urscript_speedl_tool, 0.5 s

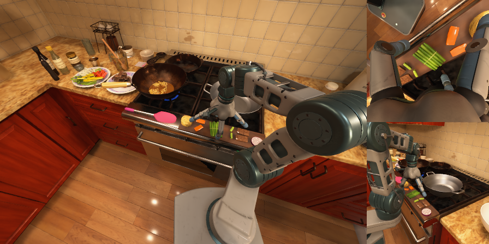R 161 535 419, 0 100 0, 13 0 99, 115, tips 0 -67 158, 124 0 138, 0 67 158, -124 0 138. Base. Camera 1529, 0 78 63, 100 0 0

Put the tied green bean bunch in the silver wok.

speedl(in_tool([-0.001, 0.006, 0.064, 0.01, 0.00, -0.10]), a=5)
rq_move(84)
set_thumb([0.000, 0.002, 0.000])
set_index([0.001, 0.000, -0.001])
set_middle([0.000, -0.002, 0.000])
set_ring([-0.001, 0.000, -0.003])
set_base([0.000, 0.000, 0.000])
